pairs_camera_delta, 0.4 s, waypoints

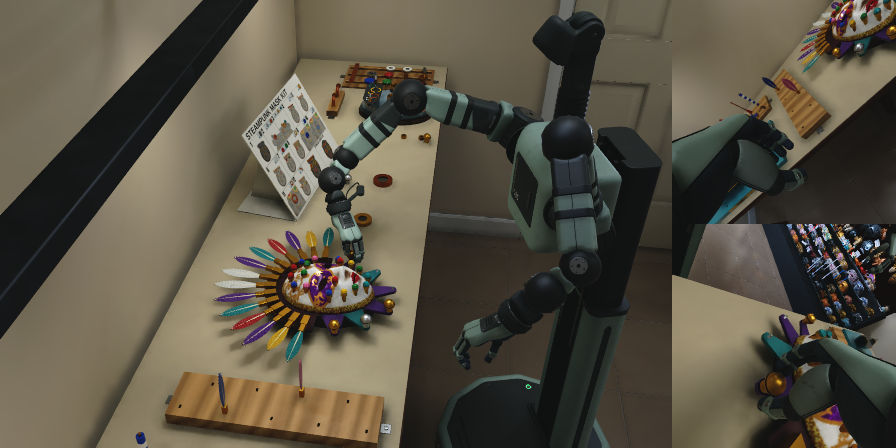R 42 78 1896, 0 81 59, 43 53 -73, 38, tips 12 14 105, 20 64 106, 6 64 105, -8 34 55. L 265 250 1362, 2 81 59, 100 3 -7, 27, tips 13 -20 104, 18 -58 105, 3 -59 105, -10 -59 102. Base. Camera 1249, -1 -81 -59

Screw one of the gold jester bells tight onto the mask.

R: position x=+1 y=+0 z=+1 rotation rx=-0.1 ry=-43.0 rz=-31.4 thumb thumb_x=+0 thumb_y=+0 thumb_z=+0 index index_x=+0 index_y=+0 index_z=+0 ring ring_x=+0 ring_y=+0 ring_z=+0 | L: position x=+0 y=+0 z=+0 rotation rx=+0.1 ry=+0.0 rz=+0.0 grip=-1 thumb thumb_x=+0 thumb_y=+0 thumb_z=+0 index index_x=+0 index_y=+0 index_z=+0 middle middle_x=+0 middle_y=+0 middle_z=+0 ring ring_x=+0 ring_y=+0 ring_z=+1 | base forward=+0 left=+0 turn_left=+0.0
